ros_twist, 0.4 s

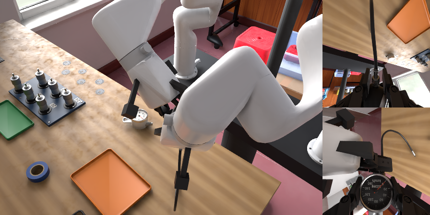R 535 64 271, -11 72 -69, 3 -69 -73, 58. L 560 95 237, -31 -40 -86, 64 -76 12, 27. Camera 881 355 730, -51 -52 -69, -71 70 0

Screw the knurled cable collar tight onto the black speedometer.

right_twist: {linear: {x: 0.000, y: 0.000, z: 0.000}, angular: {x: 0.00, y: 0.00, z: 0.00}}
right_gripper: {position: 0.049}
left_twist: {linear: {x: 0.000, y: 0.000, z: 0.000}, angular: {x: 0.00, y: 0.00, z: 0.00}}
left_gripper: {position: 0.000}
